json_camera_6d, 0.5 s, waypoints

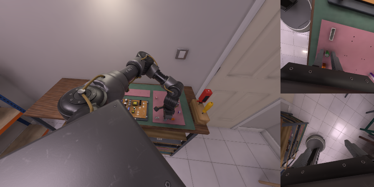R 585 356 80, 0 69 73, 59 59 -56, 110. L 187 185 723, 0 69 73, 11 -72 68, 25. Base. Head 54 47. Camera 689, 0 -69 -73
{"right": {"position": [0.585, 0.356, 0.080], "rotation": [0.809, -0.427, 0.404, 0.588, 0.587, -0.556], "gripper": 0.110}, "left": {"position": [0.187, 0.185, 0.723], "rotation": [-0.994, -0.074, 0.076, 0.106, -0.722, 0.684], "gripper": 0.025}, "base": [0.000, 0.000, 0.000], "head": [0.942, 0.812]}

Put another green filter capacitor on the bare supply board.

{"right": {"position": [0.585, 0.356, 0.080], "rotation": [0.809, -0.427, 0.404, 0.588, 0.587, -0.556], "gripper": 0.110}, "left": {"position": [0.187, 0.185, 0.722], "rotation": [-0.994, -0.074, 0.076, 0.106, -0.722, 0.684], "gripper": 0.000}, "base": [0.000, 0.000, 0.000], "head": [0.939, 0.813]}
